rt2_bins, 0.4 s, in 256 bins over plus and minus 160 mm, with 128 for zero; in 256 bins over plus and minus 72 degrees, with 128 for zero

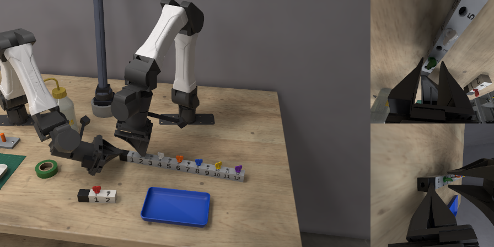R 279 88 32, -18 88 -45, -7 44 89, 0. L 290 164 45, 0 -25 -97, 100 -5 1, 32. Camera 1117 256 710, -82 3 -57, 3 100 1

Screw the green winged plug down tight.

0 128 128 128 128 128 128 255 125 127 129 127 128 219 145
